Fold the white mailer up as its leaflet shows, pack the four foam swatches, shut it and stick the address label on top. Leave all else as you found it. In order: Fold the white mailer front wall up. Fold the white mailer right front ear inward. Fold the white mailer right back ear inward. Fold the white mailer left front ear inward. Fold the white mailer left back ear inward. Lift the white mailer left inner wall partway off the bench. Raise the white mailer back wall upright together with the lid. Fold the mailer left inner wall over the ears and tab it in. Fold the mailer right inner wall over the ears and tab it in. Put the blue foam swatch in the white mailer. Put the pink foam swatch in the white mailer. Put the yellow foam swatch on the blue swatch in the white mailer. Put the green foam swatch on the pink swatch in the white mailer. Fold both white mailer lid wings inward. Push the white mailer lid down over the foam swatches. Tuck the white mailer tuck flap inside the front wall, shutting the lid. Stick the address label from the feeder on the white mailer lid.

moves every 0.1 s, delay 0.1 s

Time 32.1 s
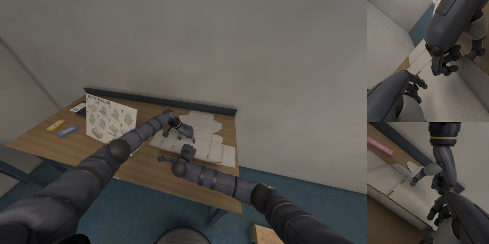C543 R504659347507597524527475593007t517530606i518560607m506544574r490540566l479539559e569617279 L505657371504599514404500528053t515500624i515407626m506456574r491460566l479461559e435597311 E506543

R507499476488495503500t500503500i500495500 L502500471497495501500
R507499471491494502500t500504500i501495500 L502500467496494501500
R507500468494494501500t500504500i500500499e520502489 L502500466496494500500
R507501466497494501500i500502500e521502488 L502500466496494500500
R507501466499494500500t500503500 L502500466496494501500
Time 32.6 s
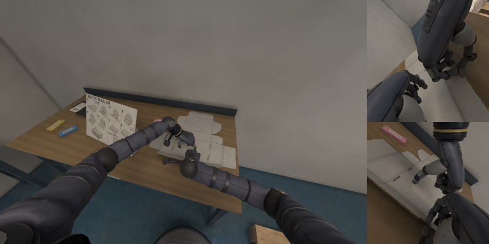C543 R507658334502600508519492598000t517535607i519556608m506544574r490540566l479539559e577618275 L506657356501600509402500520053t515500624i515407626m506456574r491460566l479461559e425601306 E506543

R507501467500494500500t500503500 L502500467496495501500
R506500469500495500500t500503500 L502500469496495500500
R505500471502495500500t500504500 L502500472497495500500e487503492
R505500475504496499500t500504500 L501501476497496500500
R504501479505497499500t500504500 L501501482498497500500
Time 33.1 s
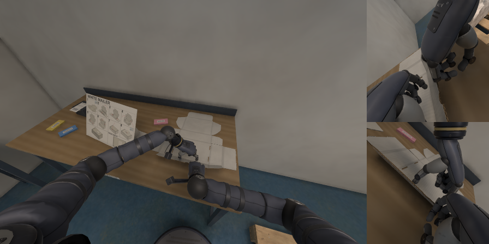C543 R510658317500600509509491599000t517539607i519558608m506544574r490540566l479539559e587619267 L507656339500600503400500509053t514500624i515407626m506456574r491460566l479461559e417604301 E506543

R502501484506498500500t500501498i500496498m500500499e507500492 L501501487498498500500t501500500
R501501491t500501500i500496500m500500499 L500500493499499500500
Ri501495500m500499500 L500500498
Ri500496501m500500501 Lt501500500
Rt500502499i500497499
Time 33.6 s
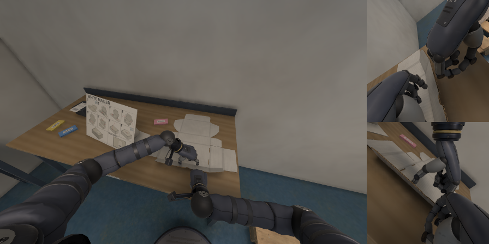C543 R512659310501599516506484599000t517542607i519555608m506543574r490540566l479539559e590619263 L507657333500600500400500506053t514500624i515407626m506456574r491460566l479461559e414605299 E506543

Rt500503498i500497498m500500497r500500497l500500498
Ri501497498
R500499500m500500497r500500497l500500497
R499498498m500500497r500501498l501501498
Rr500501498
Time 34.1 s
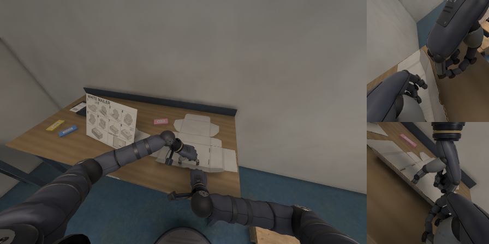C543 R512658309501599516506484599000t517543606i519554608m506543570r490540562l479539556e590620263 L507657333500600500400500506053t515500624i515407626m506456574r491460566l479461559e415605299 E506543

Rm500500498l500501499
hold
Ri500498499
hold
R499499500t500498499i500501499m500500501 L496493508501504500500
R498497500t500490501i499509500m500500502r500500502l500500502 L492484519502509500500
R494495506504501499500t499486499i498515499m500499504 L489480527503510499500
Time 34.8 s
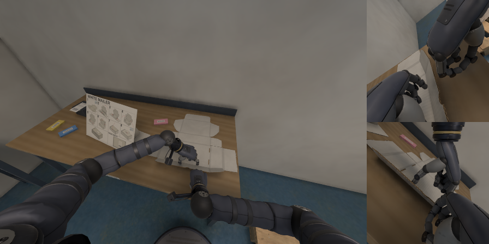C543 R511658309501599515506484599000t517541606i519555608m507543569r490541561l478540555e589620264 L506655336500600501401500510053t515500624i515407626m506456574r491460566l479461559e415603301 E506543

R490495512509504498500t500485501i498514500 L489481530503509499500
R488495515512505498500i499508500m500501504r500500502l500500502 L489485531503505499500
R487495516513505499500t500495500 L490488532504502499500
R487495516512505499500i500499500r500500502 L490490532504501500500
R487496516512505498500i500499500l501499501 L491489532504500500500
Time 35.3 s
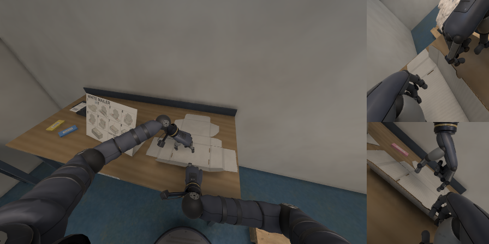C543 R506655317505594533512467594017t517525606i517570608m507544574r490541564l478540558e580623266 L501646352502600507402500521053t515500624i515407626m506456574r491460566l479461559e418597306 E506543

R487496516512505498500r500499501 L493493521
R488496516512505499500e480501508 L497498508
R492497510509503499500
R497498504
hold
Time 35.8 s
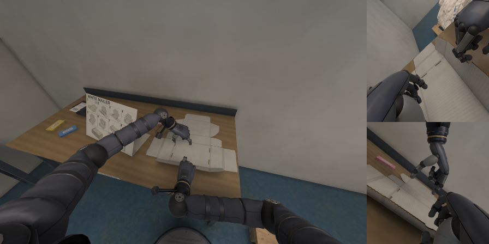C543 R501653325511586549518450585017t517525606i517569608m507544575r490540566l479539559e572623269 L498644360502599510402500521053t515500624i515407626m506456574r491460566l479461559e419596308 E506543

hold
hold
hold
R501506504501501500500t500503501i500498500
R502512509t500503500i500496499m500500499
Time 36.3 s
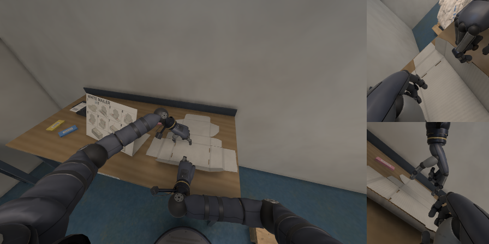C543 R501653325511586549518450584017t517525606i517569608m507544575r490540566l479539559e572623269 L498644360502599510402500521053t515500624i515407626m506456574r491460566l479461559e419596308 E506543

R503514512502500500500i500497500
R503514512502500500500t500502499i500497499
R503514512502500500500t501507497i501493497m500500497r500500498l500500498
R502512511502500500500t500499500i500499500m500500501r499500500l500500501
R502507507t501502499i501497499m500500499r500501499l500500499
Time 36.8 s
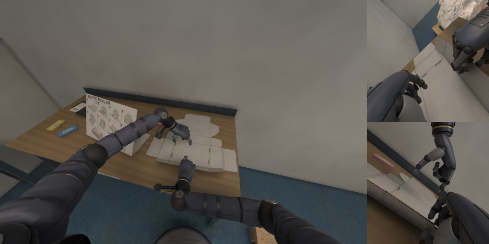C543 R502661332511584552518446582007t517531604i518562606m507544572r490540564l479539558e571624269 L498644360502599510402500521053t515500624i515407626m506456574r491460566l479461559e419596308 E506543

Rt500498502i499503502m499500502r500500502l500500501
Rm499500502r500500502
Rt500502501i500498501
Rt500504500i500495500m500500501r500500501
R500501500t500505500
Rt500504500i501495500
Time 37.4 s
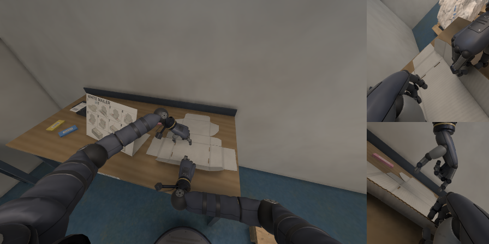C543 R502661333512584553518446582006t518532606i518562608m506544575r490540566l479539559e571624269 L498644360502599510402500521053t515500624i515407626m506456574r491460566l479461559e419596308 E506543

Ri501495500
Ri501495500
Rt500502500i500495500
Rt500502500i499500500
Rt500503500i500501500
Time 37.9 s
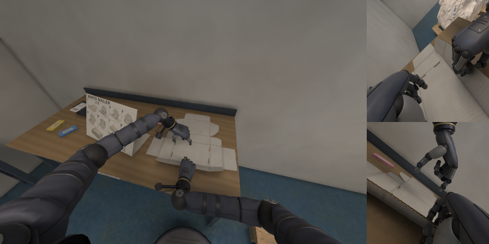C543 R502661332511584553518446582000t518536606i519555608m506544575r490540566l479539559e571624269 L498644360502599510402500521053t515500624i515407626m506456574r491460566l479461559e419596308 E506543

Rt500498500i500499500
Rt500504497i501493497m500500498r500500499l500500499
Rt501510494i502487493m500500497r500500497l500500497
Rt502515491i503484490m500500497l501500497
Rm500500497r500500497
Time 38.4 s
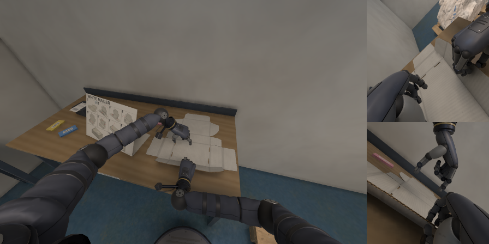C543 R502661333511584553518446582000t518538606i520553608m506544572r490540564l479539557e571624269 L498644360502599510402500521053t515500624i515407626m506456574r491460566l479461559e419596308 E506543

Rt502515491i502485490m500500497r500500497l501501498
Rm500500497l501501498
Rm500500497r500500497l500500498
Rm500500497r500500497l500500498
R501500498498500500500 L501499497
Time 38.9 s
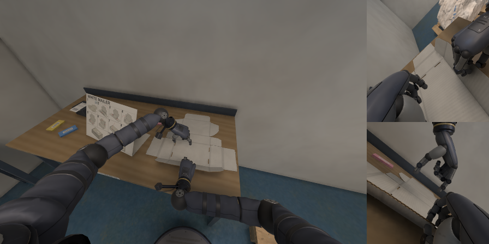C543 R502661333511584553518446582000t518538606i519553608m506544568r490540560l479540554e571624269 L498644360502599510402500521053t515500624i515407626m506456574r491460566l479461559e419596308 E506543

R502499495495499501500m500500497r500501498l500501498 L501499494
R504499491493499501500e510498500 L503500490499499500500
R506499487493498501500e512497499 L505501485498498500500
R508499483493497501500m500501498r499501499l500501499e515498496 L506502481498497500500
R509499479492496502500e518499493 L507501479498496500500
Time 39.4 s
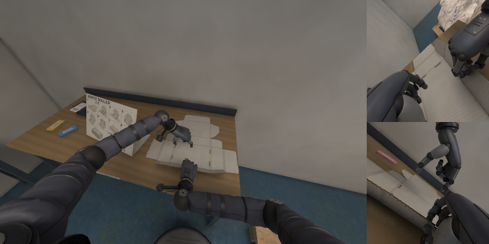C543 R504660328509588546516453587000t518538605i519553608m506544564r491541558l479541552e574623269 L500644354502600508402500519053t515500624i515407626m506456574r491460566l479461559e417597307 E506543

R509499476492496501500e518499492 L508501476497495500500
R509499475492496501500r500501499e517498491 L508501475497496501500
R509500475493496501500e517498491 L508501476497496501500
R508500476494496501500 L508502477497496500500
R507500478495496500500 L507502479497496500500
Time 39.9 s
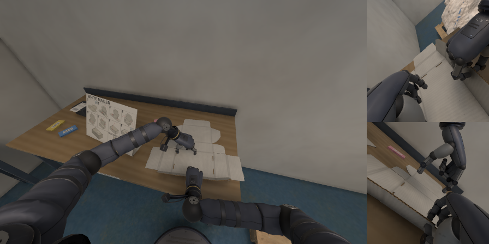C543 R509659314503594535510465593000t518538605i519553608m506545563r490542556l478542551e585622264 L504645340500600503401500510053t515500624i515407626m506456574r491460566l479461559e413600303 E506543

R506501481495497500500 L506501482498497500500
R505501485497498500500 L504500487498498500500
R504501488498498500500 L503500491
R502501493499499500500 L501500495499499500500
hold
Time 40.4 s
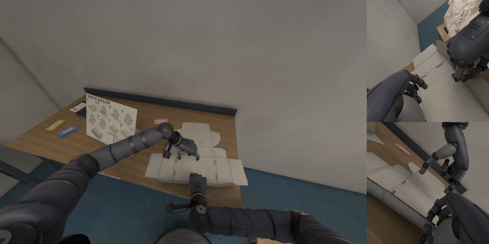C543 R511659307502595531506469595000t518538605i519553608m506545563r490542556l478542551e589621260 L506645333500600500400500507053t515500624i515407626m506456574r491460566l479461559e413601301 E506543

L500500500
hold
Rt501511494i502488493r500501500 L501504501
R501501500t500504498i500496498 L502524505500501500500e506504499
R502500500t500499500i500501500r500499500 L503545507500502500500
R503500500t500498500i500502500r500499500 L504546506500502501500
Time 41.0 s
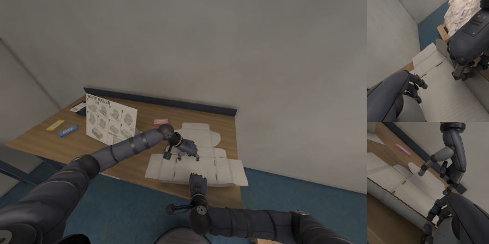C543 R511659307502595531506469595000t518538606i519553608m506545563r490543556l478542551e590621260 L507652335500600500400500507053t515500624i515407626m506456574r491460566l479461559e415604300 E506543

R503500500t500497500i500503500 L503535504501501502500
R503499500t500496500i500504500 L502524502501501503500
R504498499t500489501i499513500m500499505r500499504l501498502 L500518501501501503500
R515498498501501500500t499482503i498519500m500499506l501497503e514494498 L499517501501500503500
R528498498502502500500t497485501i497518499m500500506r500499507l500498505e525489493 L499523500500499504500
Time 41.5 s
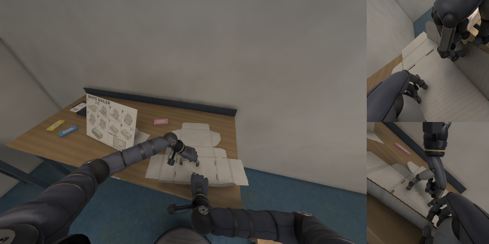C543 R514659307502595531506469595010t518529606i519563608m506544565r490541558l479540552e593620260 L509665337498600501400498510052t515500624i515408626m506456574r491460566l479461559e420607300 E506543

R536498501502500500500m500500506e533484490 L499524500i499498500
R537498503501497500500t499497499i499504500m500500505r500500504l500499503e537479489 L497524500499500507500i499496500
R536497507501492500500l501500502e541471491
R534495512500489501500t501499500m500500502r500500502 Li499493499
R527492519501491501500l500500502
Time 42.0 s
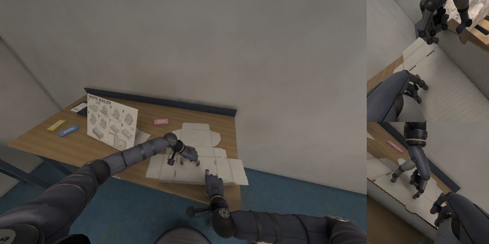C543 R532657308501594534500466594029t516517607i516577608m506544573r490540565l479539558e614606255 L509666338501600501401501510051t516500624i516410626m506456574r491460566l479461559e421608301 E506543

R519490526503494501500 Lt499499500i499492499
R510493527503497500500l500500501 L497523500
R505497525503499500500 Li499491500
R503499524 L497523500500499507500
R503502524502500501500e498497509 Li498490500
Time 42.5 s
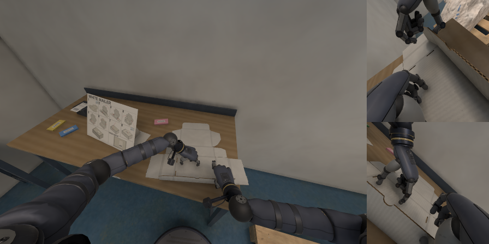C543 R538653318497592539493461592030t516516607i516577608m506544574r490540566l479539559e619600256 L509666338500600501400500510051t515500624i516410625m506456574r491460566l479461559e421608301 E506543

R503505523502500501500 Lt499500501i498490499
R504508524502500500500t499501499 Li498489498
R504512525 Lt501500500
R505515524t499501499 Lt501500500i499489498
R503510515 Li501502500
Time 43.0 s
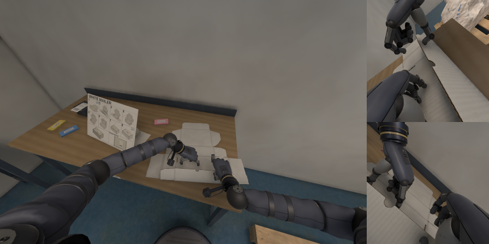C543 R539655329497591542492458591030t516516607i516577608m506544574r490540566l479539559e616600260 L509666338499600502400499510059t515502624i513400624m506456574r491460566l479461559e421608301 E506543

R501502503t499497504i499504505 Lt500497500i501504500
R499492487501500500500t499491513i499512516 Lt500497500i501506501
R500486471t498482517i499520516e509496488 Li502507501
R504487459501500500500t497476511i500521508e513494480 Lt500496500i501509502
R512491456t499481503e517491473 Lt500495501i501510502
